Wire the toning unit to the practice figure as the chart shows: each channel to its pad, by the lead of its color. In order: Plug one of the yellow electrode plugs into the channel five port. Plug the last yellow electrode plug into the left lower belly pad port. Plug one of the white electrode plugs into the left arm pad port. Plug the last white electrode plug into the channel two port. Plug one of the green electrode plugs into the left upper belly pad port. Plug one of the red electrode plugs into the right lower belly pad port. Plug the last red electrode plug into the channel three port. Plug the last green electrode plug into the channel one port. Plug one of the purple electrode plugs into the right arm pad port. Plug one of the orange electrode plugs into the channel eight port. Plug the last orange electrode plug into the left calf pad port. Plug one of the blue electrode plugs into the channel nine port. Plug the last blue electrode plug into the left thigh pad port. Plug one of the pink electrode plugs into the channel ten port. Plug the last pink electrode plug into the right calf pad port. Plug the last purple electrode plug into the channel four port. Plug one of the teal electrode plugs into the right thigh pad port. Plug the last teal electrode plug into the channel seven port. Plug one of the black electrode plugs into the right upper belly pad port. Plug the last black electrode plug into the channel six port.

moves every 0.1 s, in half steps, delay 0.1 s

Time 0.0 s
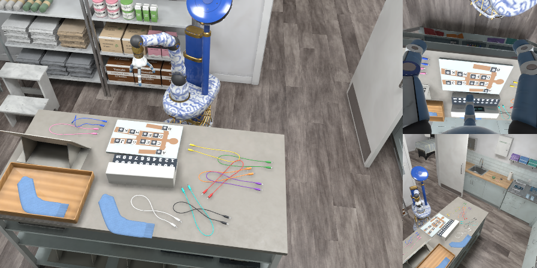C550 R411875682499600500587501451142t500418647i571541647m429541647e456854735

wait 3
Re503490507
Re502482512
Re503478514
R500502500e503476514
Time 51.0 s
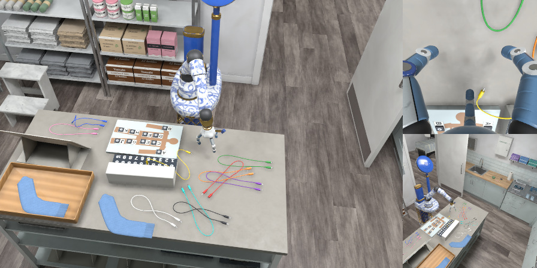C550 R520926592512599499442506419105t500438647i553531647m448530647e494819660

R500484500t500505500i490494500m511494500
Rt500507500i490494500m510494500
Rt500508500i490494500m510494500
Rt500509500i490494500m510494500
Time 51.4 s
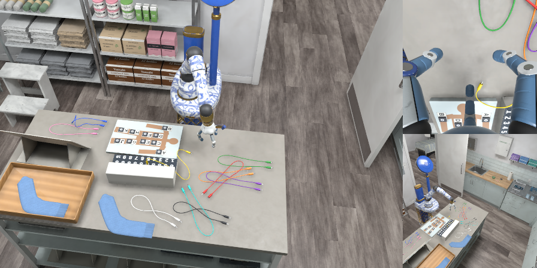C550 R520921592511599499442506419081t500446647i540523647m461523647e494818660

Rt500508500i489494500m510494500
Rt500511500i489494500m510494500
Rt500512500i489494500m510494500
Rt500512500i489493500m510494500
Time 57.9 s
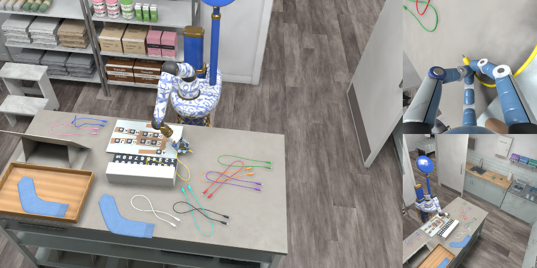C550 R486941588568571483431570516000t500498640i510501645m491504645e462833645

R561494487500492500500
R559502489500490498500
R545516493500492498500
R526524495500494500500
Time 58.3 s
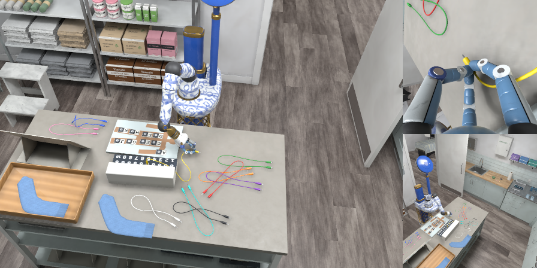C550 R499941586570571489430571512000t500498640i510501645m491504645e467834643

R510522497
R502516500i473488479
Rt500505497i480493486m518491486
Rt500492503i496501497m503500497
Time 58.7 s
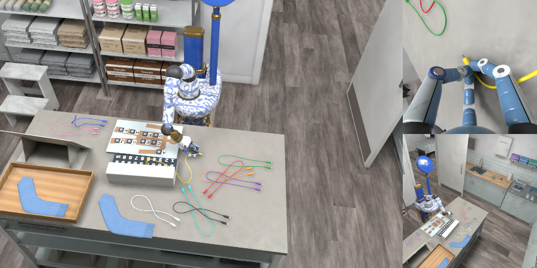C550 R501945585570571490430571511000t500498640i510501645m491504645e466837640

Rt500482506i507508501m492506501
Rt500482506i509509502m491507502
R500500500t500488504i508508503
hold
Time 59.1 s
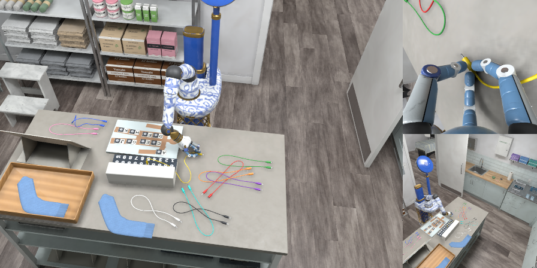C550 R501945586570571490430571511020t500481646i516508646m485509645e466837640

hold
Rm498501501
R500498500
R500496500i502503501m498502501
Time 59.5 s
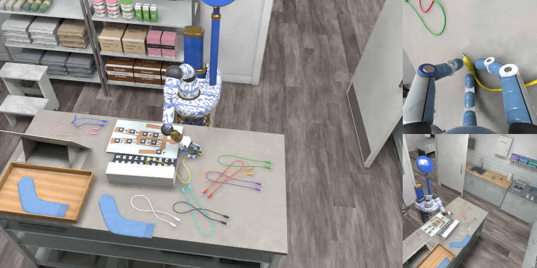C550 R501945585570571490430571511024t500479647i517509646m482510646e466837641

R500494500
R500492500i501501500m500501500
R500488500m500499500
R500478504500504500500t500501499i499499499m501499499
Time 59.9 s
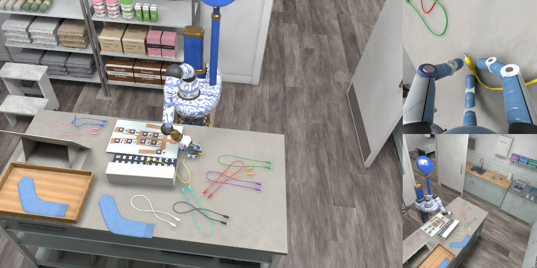C550 R501943585570571490430571511027t500479647i519511647m482511647e467835641

R493460523500518500500t500501500i499499500m501499500
R483444546500534500500i499499500
R480450557500536500500
R484468552500528500500
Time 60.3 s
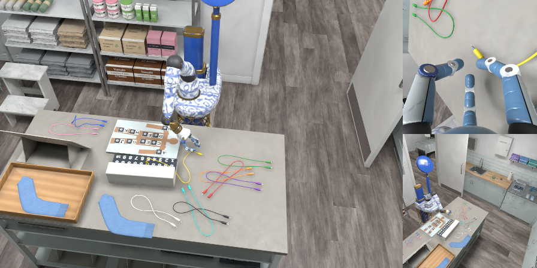C550 R498933594566571475434571525025t500480647i518510647m482510647e468823655

R489486529502516500500
R495496511
hold
hold
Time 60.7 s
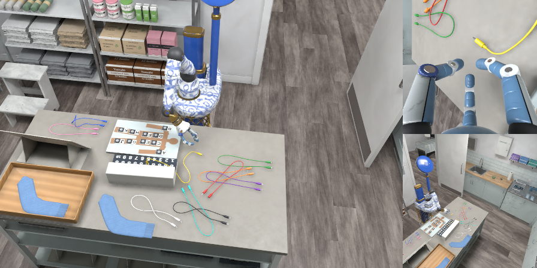C550 R497931598564571471436571530024t500480647i518510647m482510647e468820660

R517512472500496500500
R532528444498494500500
R530538444498494500500
R522540461
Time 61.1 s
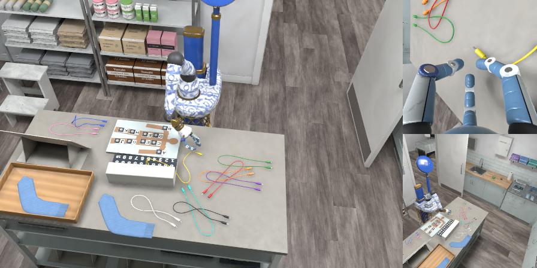C550 R502936589565571473435571527024t500480647i518510647m482510647e468826651

R512538479
R505534491
R502528498500500500500
R500520500
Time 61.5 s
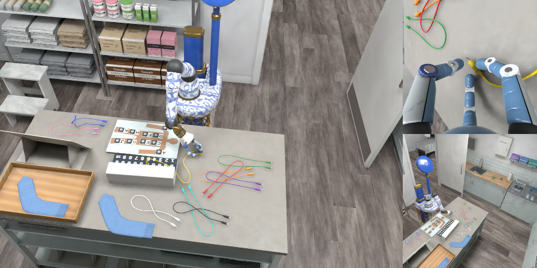C550 R503944586566571473435571527024t500480647i518510647m482510647e467831645

R500510500
hold
hold
R500506500t500503500i498501501m503500501
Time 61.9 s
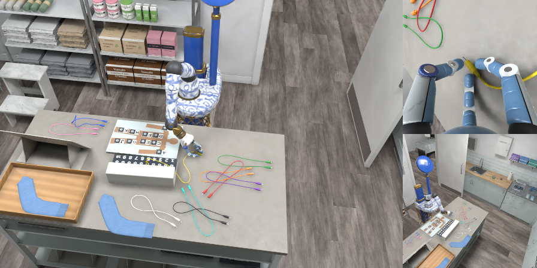C550 R503945586566571473435571527023t500480647i517508646m483508646e467832645

R500508500t500505500i496499501m504499501
R502510500t500505500i496500501m505500501
R502508500t500505500i495501501m505500501
R502508500t500505500i495501501m505501501
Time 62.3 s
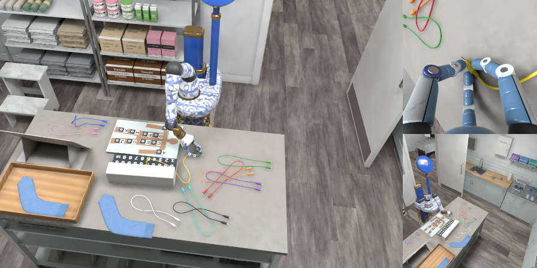C550 R503946586566571473435571527011t500485647i513503646m487503646e466833644

R502508500t500502499i497502499m504502499
Rt500509495i487498493m513497493
Rt500518489i477492485m523492484
Rt500522485i471489478m529488477
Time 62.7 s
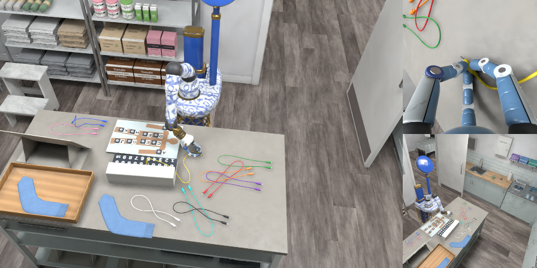C550 R503946586566570473435571527005t500489645i511501645m490501645e466833644

R500506500t500521486i472489479m528489478
Rt500519488m527490480
R500504500
R500494500500500502500
R500482500
